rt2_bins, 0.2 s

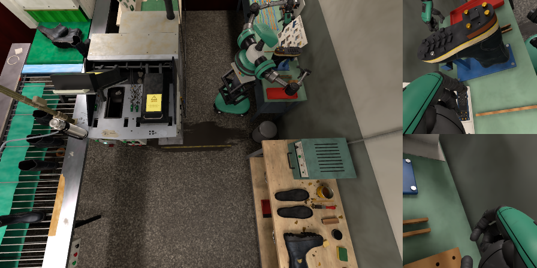R 548 -297 911, 0 0 -100, 91 42 0, 13, tips 18 27 106, 18 67 108, 6 44 74, -10 40 66, -22 39 60. L 492 241 1125, -1 24 -97, -2 97 24, 71, tips 15 12 123, 15 -104 124, 6 -43 74, -10 -40 66, -21 -39 59. Base. Camera -930 -908 2448, 11 25 -96, 93 -38 1

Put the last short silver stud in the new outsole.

0 131 107 104 128 128 128 221 128 128 128 128 128 128 128 128 128 128 128 128 128 128 128 128 128 128 128 128 128 67 128 128 128 128 128 128 128 128 128 128 128 128 128 128 128 128 128 128
